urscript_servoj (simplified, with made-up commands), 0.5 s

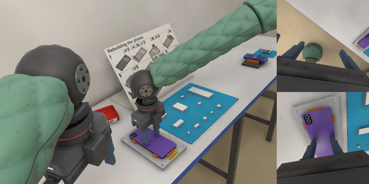R joints -43 131 27 101 117 -64 52, 772 -450 38, 0 0 -100, -38 -92 0, 43. L joints 109 17 -87 92 108 -98 77, 729 -108 243, 0 0 -100, 0 -100 0, 110. Torso joints 498. Camera 516 69 569, 41 -75 -51, -91 -40 -13
right: servoj([-0.7431, 2.2897, 0.4773, 1.7544, 2.0385, -1.1207, 0.8992])
right: rq_move(155)
left: servoj([1.8993, 0.3003, -1.5113, 1.6055, 1.8852, -1.7090, 1.3371])
left: rq_move(0)
set_torso([0.498])

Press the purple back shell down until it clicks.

right: servoj([-0.7453, 2.2900, 0.4776, 1.7529, 2.0386, -1.1196, 0.8984])
right: rq_move(173)
